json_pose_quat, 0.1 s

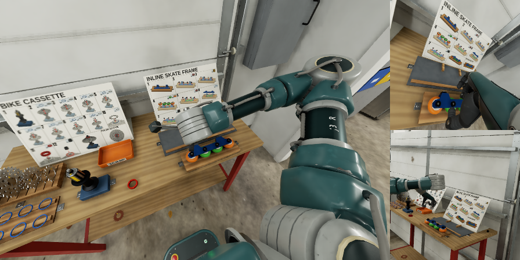R 422 -143 157, 1 -1 -100, 91 -42 1, 32, tips 15 15 108, 16 79 109, 6 44 74, -10 40 65, -21 39 59. Base. Head -23 48. Camera 125 -34 570, 62 -26 -74, -39 -92 0
{"arm": {"position": [0.422, -0.143, 0.157], "rotation": [0.006, 0.844, 0.536, 0.002], "gripper": 0.032, "thumb": [0.015, 0.015, 0.108], "index": [0.016, 0.079, 0.109], "middle": [0.006, 0.044, 0.074], "ring": [-0.010, 0.040, 0.065], "little": [-0.021, 0.039, 0.059]}, "base": [0.000, 0.000, 0.000], "head": [-0.396, 0.835]}

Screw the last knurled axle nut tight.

{"arm": {"position": [0.422, -0.143, 0.160], "rotation": [0.005, 0.764, 0.645, 0.003], "thumb": [0.015, 0.014, 0.108], "middle": [0.007, 0.044, 0.074], "ring": [-0.010, 0.040, 0.066]}, "head": [-0.394, 0.835]}
